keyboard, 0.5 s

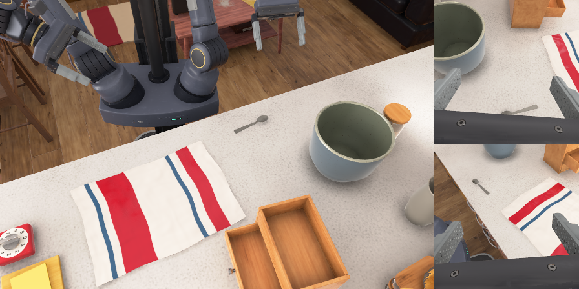R -305 554 655, 83 55 -11, -14 2 -99, 110. L 175 574 765, 14 63 -76, -99 0 -17, 110. Camera 886, 0 81 59, 100 0 0

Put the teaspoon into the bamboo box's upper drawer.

R> d33 f19 w5 q3 j2 x40 L> d3 f4 s28 k6 e2 l2 x48
